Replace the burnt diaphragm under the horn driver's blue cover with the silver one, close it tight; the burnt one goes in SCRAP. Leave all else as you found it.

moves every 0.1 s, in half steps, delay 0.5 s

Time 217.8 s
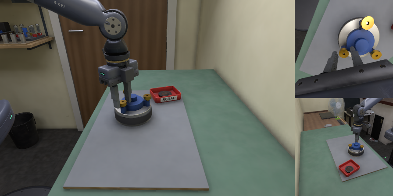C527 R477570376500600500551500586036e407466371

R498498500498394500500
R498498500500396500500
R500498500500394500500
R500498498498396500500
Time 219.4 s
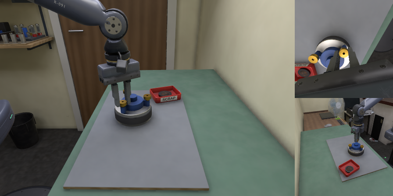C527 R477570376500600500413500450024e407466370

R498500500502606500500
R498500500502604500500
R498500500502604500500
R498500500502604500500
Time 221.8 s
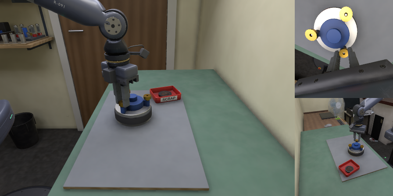C527 R477570376500600500564500424023e407466371

R498500500500524500500
R498500500500526500500
hold
R498500500500506500500
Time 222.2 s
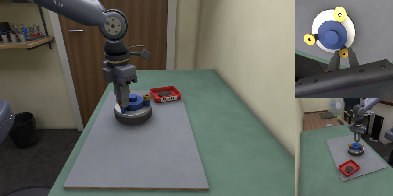C527 R477570376500600500562500422023e407466371

hold
hold
R498500500500520500500
R498500500500536498500
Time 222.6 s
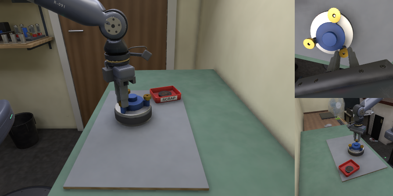C527 R477570376500600500550500413023e407466371

R498500500500538498500
R498500500502532500515
R500498500502522500500
R500498498
hold
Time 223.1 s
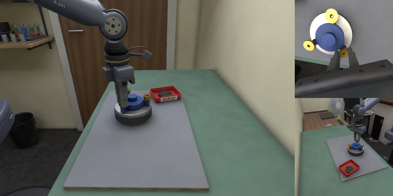C527 R477570376500600500544500410023e407466371

hold
hold
R498494500
R498486500
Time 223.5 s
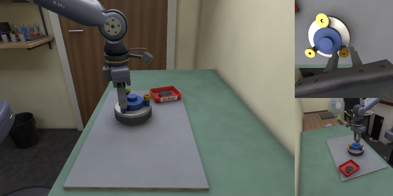C527 R477571376500600500523500403037e407466370

R496474499
R492462500
R486446499
R482432498
R476424496
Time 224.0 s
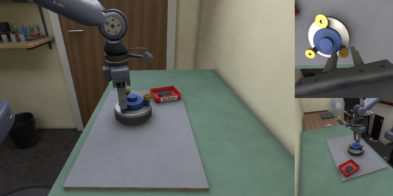C527 R477570376500600500522500402038e406466370

R474424498
R476434498
R482450498
R490472498
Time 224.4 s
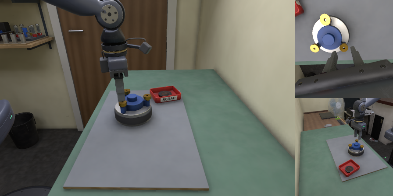C527 R476562376500600500522500402038e402462370

R496492499
hold
hold
hold
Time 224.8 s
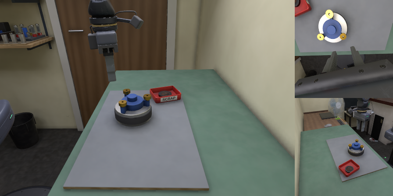C527 R471546376501600500522500402038e392456369

hold
hold
hold
hold
